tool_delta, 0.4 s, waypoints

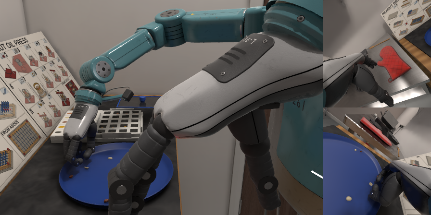R -184 360 592, -2 100 -5, -34 -5 -94, 4, tips 18 33 107, 18 60 107, 6 43 74. L 32 155 189, 0 100 0, 98 0 21, 96, tips 15 12 123, 21 -106 124, 4 -106 125. Base. Camera 391, 0 35 94, 100 0 0

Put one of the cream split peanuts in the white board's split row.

R507501515500501477501t500500500i500500500m500500500 L500500500 B500500500
